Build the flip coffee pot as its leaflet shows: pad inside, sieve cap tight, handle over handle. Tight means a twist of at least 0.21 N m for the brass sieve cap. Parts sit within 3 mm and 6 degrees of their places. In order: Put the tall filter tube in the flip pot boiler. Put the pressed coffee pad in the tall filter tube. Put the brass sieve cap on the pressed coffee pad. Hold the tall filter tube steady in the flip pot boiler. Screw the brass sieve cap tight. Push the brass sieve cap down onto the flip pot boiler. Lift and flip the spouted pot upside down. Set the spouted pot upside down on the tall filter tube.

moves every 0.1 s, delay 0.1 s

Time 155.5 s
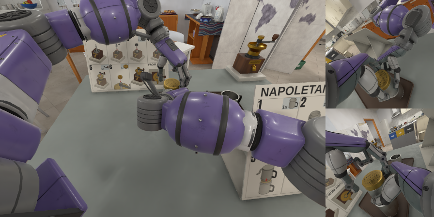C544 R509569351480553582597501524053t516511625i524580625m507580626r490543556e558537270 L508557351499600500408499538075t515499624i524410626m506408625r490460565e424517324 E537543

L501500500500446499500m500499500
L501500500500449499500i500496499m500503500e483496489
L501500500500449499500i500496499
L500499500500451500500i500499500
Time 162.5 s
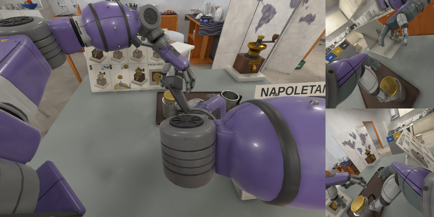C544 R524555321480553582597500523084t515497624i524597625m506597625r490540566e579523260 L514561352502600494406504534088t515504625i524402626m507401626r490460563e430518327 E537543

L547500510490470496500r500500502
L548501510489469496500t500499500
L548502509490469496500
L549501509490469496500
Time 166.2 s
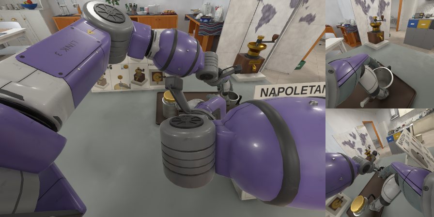C544 R524555321480553582597500523085t515497624i524597625m506597625r490540566e579523260 L572581360545587479458500409061t515491625i524416626m506416625r490460563e471515330 E537543

R501480497497499503500e503474495 L500487500504502499500
R501465494495498506500e507456488 L500478499510504498500r500500497e496496501
R501452493494498508500e509446480 L499473498516507497500e487490501
R502445493493498509500e511454477 L499469497523510495500m500520495r500499497
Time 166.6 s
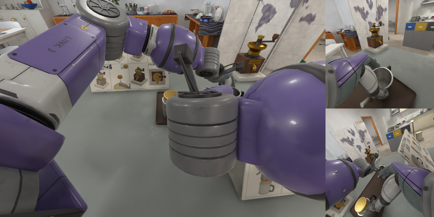C544 R524545319476555580597507525088t515495624i524599625m506599625r490540566e580513258 L572575360546588485454509412060t515492625i524417625m506416625r490460560e469512330 E537543

R506445495492497510500e515469475 L499469497527513494500
R516458503492497511500 L500472496528513495500
R528470514492497511500 L500471497529513494500i498519497r500499498
R540485524492497510500 L499471497530514494500
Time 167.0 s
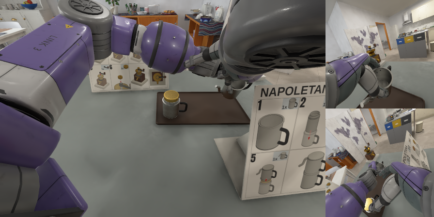C544 R528525319464559572593524526088t515495624i524599625m506599625r490540566e586499248 L572562359552585510442544431060t515492625i524417625m506416625r490459557e461513331 E537543

R548494531492497510500 L498472498530514494500
R552498533492497510500 L499471498530514494500
R551495531493497510500 L499472498530513494500e483516500
R547484526493497510500 L499472499530514493500
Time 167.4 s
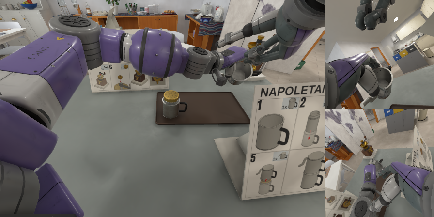C544 R547522331452561563587541527088t515495624i524599625m506599625r490540566e595505241 L572550359563570533437571469060t515492625i524417625m506416625r490458556e453519332 E537543

R542473521493498510500 L499473498529514493500
R536464514493498509500 L498476499527513494500
R532458510493498509500 L497476498527512494500
R522468507495498507500 L495484498522510495500
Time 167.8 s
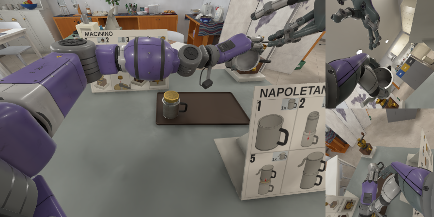C544 R565509338440560553578557524088t515495624i524599625m506599625r490540566e592502243 L572537359577545544443580517060t515492625i524417625m506417625r490458556e447534331 E537543

R513483506496499506500 L494491498518508496500
R507494505497499504500 L493496498514506497500
R506496505497499504500 L491496499513505497500
R503500506496499505500 L489495498514506497500
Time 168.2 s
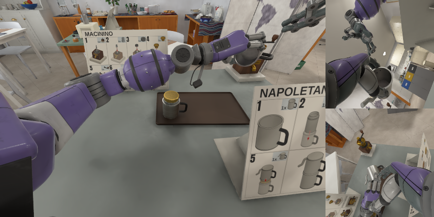C544 R569503340434558549573564523088t515495624i524599625m506599625r490540566e588499246 L569534358583532545449576540060t515492625i524417625m506417625r490458556e448555326 E537543

R494517509495499507500 L482497496520509495500
R485534512494498508500 L474500494526512494500
R484540512494498508500 L470502493529513493500
R485533509495498506500 L471500492530513493500
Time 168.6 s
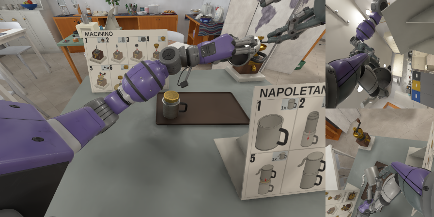C544 R565512344428555543566572519088t515495624i524599625m506599625r490540566e585502250 L561534356590515540460563566060t515492625i524417625m506417625r490458556e451568320 E537543

R491521505497499504500 L471500491530514493500
R496509502 L472500492529514494500
R499503500499500501500 L473499492529513494500
L476499493526512494500
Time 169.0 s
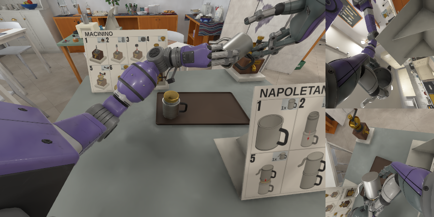C544 R562520346425552540562576517088t515495624i524599625m506599625r490540566e584507253 L548534351597490522482527594060t515492625i524417625m506416625r490458556e451572317 E537543

R500500500500500500500 L481498495520510496500
L488498497513506498500
L495498499507503499500
hold
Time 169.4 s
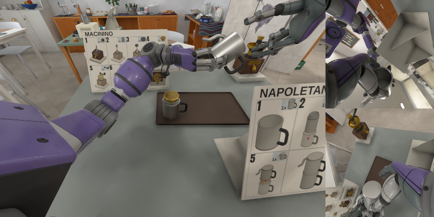C544 R562520346425552540562576517088t515495624i524599625m506599625r490540566e584507253 L542534349598483509492507599060t515492625i524417625m506416625r490458556e451570319 E537543

hold
L500499499
hold
hold
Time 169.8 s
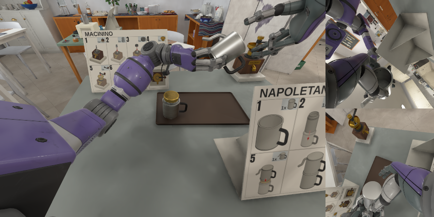C544 R562520346425552540562576517088t515495624i524599625m506599625r490540566e584507253 L542534349598483509492507599060t515492625i524417625m506416625r490458556e451569319 E537543

hold
R497502502500500501500t500505500i500495500m500496500
R494505504499500502500t500507500i500494500m500494500
R489509506499500502500t500507500i500494500
R486511507499500502500t500507500i500494500m500494500
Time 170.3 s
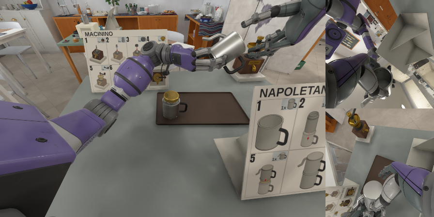C544 R559522347424551540561578517076t515502624i524593625m506593625r490540566e583508254 L542534349598483509492507599060t515492625i524417625m506416625r490458556e451569319 E537543

R486511508t500506500i500494500m500495500
R487509507500500501500t500506500i500494500m500495500
R491506505500500501500t500506500i500494500m500495500
R495504502t500501500i500499500m500495500
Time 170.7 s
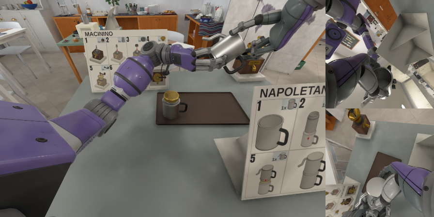C544 R554525350423550539559579516065t515507624i524587625m506588625r490540566e581510256 L542534349598483509492507599060t515492625i524417625m506416625r490458556e451569319 E537543

R498502501m500495500
Rt500507500i500496500m500498500
Rt501523498i499489500m500492499r500500498
Rt502537494i499482499m500485498r500500497
Rt503540491i498480498m500482496
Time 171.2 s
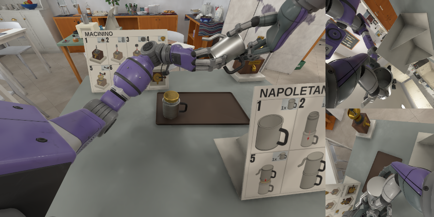C544 R554526350423550539559579516061t515509624i524585625m506585625r490540565e581510257 L542534349598483509492507599060t516492625i524417625m506417625r490458556e450569319 E537543

Rt503540491i498479497m500481496r500500497
Rr500500497
hold
Rr500501497 Lt500470495i498514499m500515497r500499500
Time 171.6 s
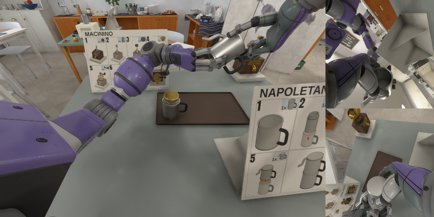C544 R554526350423550539559579516060t515509624i524585625m506584625r490540561e581510257 L542534349598483509492507599060t516492625i524417625m506417625r490458556e450569319 E537543

L500500500501500500500t500490500i499505500m500505500
Lt500501500i500499500m500499500r500501500
Rr500501497 Lt500501500i500499500m500499500r500501500
Lt500501500i500498500m500498500
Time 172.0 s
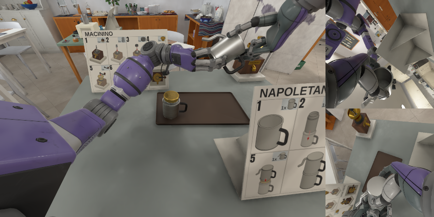C544 R554526350423550539559579516060t515509624i524585625m506584625r490541559e581510257 L542534349598483509492506600064t516495625i524416625m506416625r490458556e450569319 E537543

Lt499501500i500498500m500498500
L498500500t499504500i500494500m500495500r500500502
L489502499t499509500i500490500m500490500r500501505
R499500500 L478503499i500490500m500490500r500502506
R493502500502498497500 L464501504r500501506
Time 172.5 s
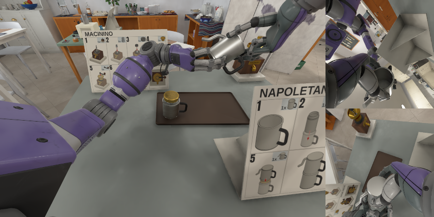C544 R554526350423550539559579516060t515509624i524585625m506584625r490542556e581510257 L539534349598483509492506599080t515502625i524407626m507407625r490459559e447570318 E537543

R485506500504495492500 L454498510t500501500r500500505
R473513501507491486500 L449492519t500499500e477492501
R461519502509487480500 L449486526r500500502
R453523502511485476500 L450483530
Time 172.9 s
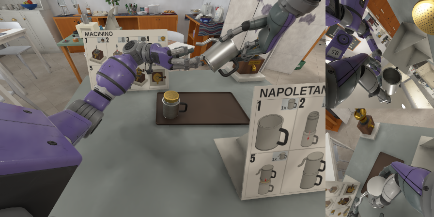C544 R546530350427558536568568528060t515509624i524585625m506584625r490542556e580511258 L520532354598483509492506599086t515504625i524403626m507403625r490460565e437566318 E537543

R451522501512484475500 L451482531r500500501
R449524500512483474500 L456484528
R449524501512483475500 L465487522
R452525501512484476500e477492512 L479492514
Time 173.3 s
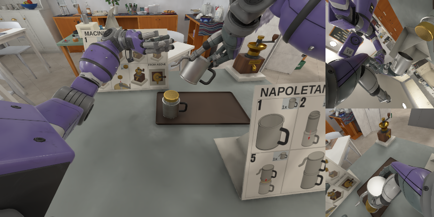C544 R528539351442575532577539550060t515509624i524585625m506584625r490542556e577511260 L503526365598483509492506600086t515503625i524403626m507403625r490460566e434558322 E537543

R458526500511485477500e478492510 L490495508
R471521500508489482500 L497498503
R483516500506492488500
R493508500503496494500
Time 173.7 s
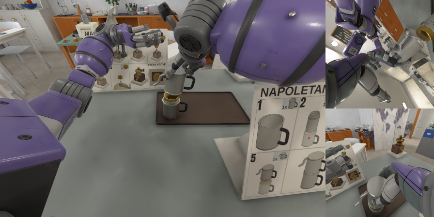C544 R511550351462586534571503570060t515509624i524585625m506584625r490542556e567509265 L497523369598483509492506600086t515503625i524403626m507403625r490460566e435554324 E537543

hold
hold
hold
R500500500
hold
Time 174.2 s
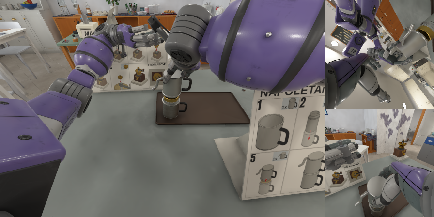C544 R510552351464587535569500572060t515509624i524585625m506584625r490542556e566509265 L497523369598483509492506600086t515503625i524403626m507403625r490460566e434554324 E537543

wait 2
R500501500500499500500
R500503501499499500500
R500506501499498499500
R500508500499498499500
R500511500
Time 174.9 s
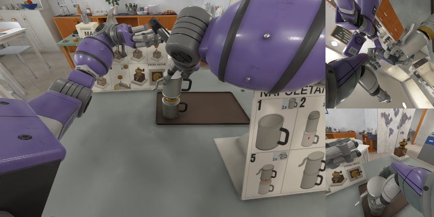C544 R510553351464587534568500573060t515509624i524585625m506584625r490542556e566510266 L497523369598483509492506600086t515503625i524403626m507403625r490460566e434554324 E537543

R500513500e502513502
R500515500e501518503
R500514500e501515502
R500511500e501510501
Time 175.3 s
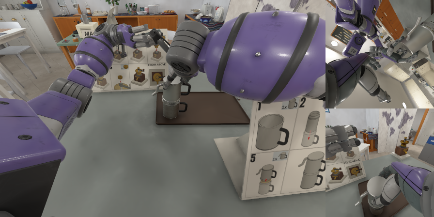C544 R510559351464587533568500574060t515509624i524585625m506584625r490542556e567516266 L497523369598483509492506600086t515503625i524403626m507403625r490460566e434553324 E537543

R500508500
hold
hold
hold
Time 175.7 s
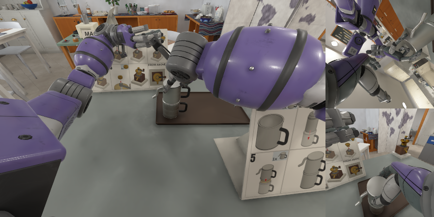C544 R510561352464587533567500574060t516509625i524585625m506584625r490543556e567517267 L497524369598483509492506600086t515503625i524403626m507403625r490460566e435554324 E537543

Rt503531495i498484499m499486498r500501500
Rt501511500i499495500m500495500
R500503500t500499500i500501500m500501500r500499500
R500502500t500499500i500501500m500501500r500499500
R500501500t499499500i500502500m500502500
R501498499t500499500i500502500m500502500
R503491497t500494500i500505500m500506500r500500502
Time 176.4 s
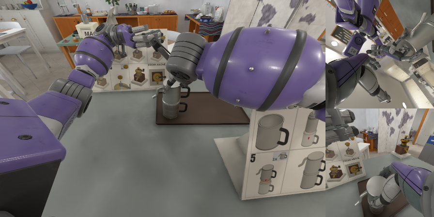C544 R510562351464587533568500574065t516506625i524587625m506586625r490542556e567517266 L497524369598483509492506600086t515503625i524403626m507403625r490460566e434554324 E537543

R508482493t500490499i500510500m500510500r500499505
R515472485t500489499i499511500m500512500r500499505
R521465477t500493500i499506500m500507500r500499506
R525464472t500497500m500502500r500499505
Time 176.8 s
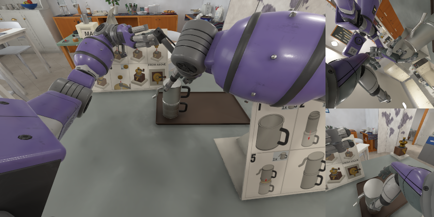C544 R514555348464587533568500574084t515497624i524597625m506596625r490541560e571514264 L497524369598483509492506600086t515503625i524403626m507403625r490460566e435554324 E537543

R526467470
R521475476t500501500r500500502
R514483483
R507492492
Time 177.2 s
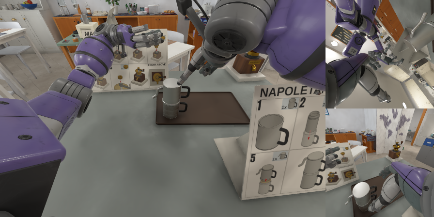C544 R524541336464587533568500574089t515495624i523599625m506599625r490540565e583506254 L497524369598483509492506600086t515503625i524403626m507403625r490460566e434554324 E537543

hold
R500500500
hold
hold
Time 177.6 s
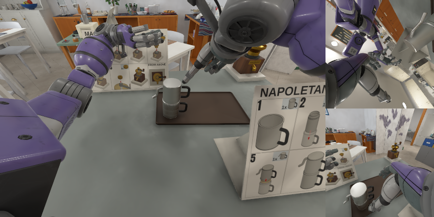C544 R525539335464587533568500574088t515495624i523599625m506599625r490540566e584505253 L497524369598483509492506600086t515503625i524403626m507403625r490460566e435554324 E537543

hold
hold
hold
hold
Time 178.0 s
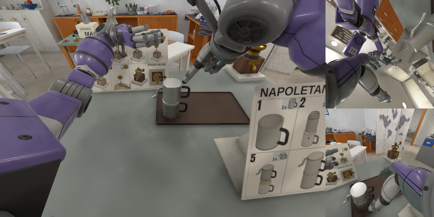C544 R525539335464587533568500574088t515495624i523599625m506599625r490540566e584505253 L497524369598483509492506600086t515503625i524403626m507403625r490460566e435554324 E537543

hold
hold
hold
hold
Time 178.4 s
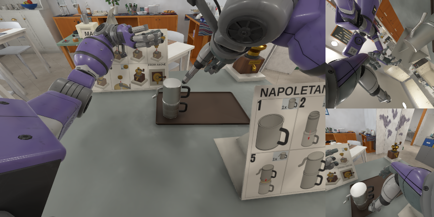C544 R525539335464587533568500574088t515495624i523599625m506599625r490540566e584505253 L497524369598483509492506600086t515503625i524403626m507403625r490460566e435554324 E537543

done
